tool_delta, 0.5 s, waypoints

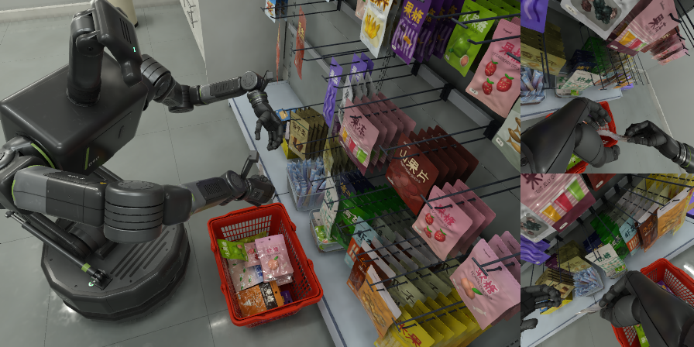R 8 790 733, -5 47 88, 85 49 -22, 0, tips 12 37 125, 21 50 126, 3 52 127, -12 47 122, -27 49 110. L 26 746 860, -26 26 -93, -85 -52 10, 43, tips 15 -17 124, 21 -76 126, 4 -76 125, -13 -76 122, -28 -78 109. Camera 1370, 1 72 69, 100 -1 0

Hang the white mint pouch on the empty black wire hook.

R490502480473491546500t505513496i499491497m501493497r500500500l500501500 L494499520502516507501t501500500i500500500m500500500r500501500l500501500
